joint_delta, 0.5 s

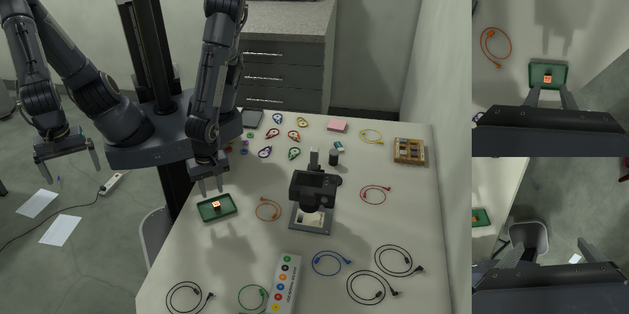R joints 4 0 -4 120 -23 60 4, 329 -301 250, 0 0 -100, 0 -100 0, 110. L joints -30 46 -6 114 -26 32 50, 377 39 90, 0 0 -100, 1 -100 0, 39. Torso joints 522. Base. Camera 1238 -120 923, -74 21 -64, 33 94 -8

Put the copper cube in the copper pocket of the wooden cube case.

L500521492502494475506500 B500500500
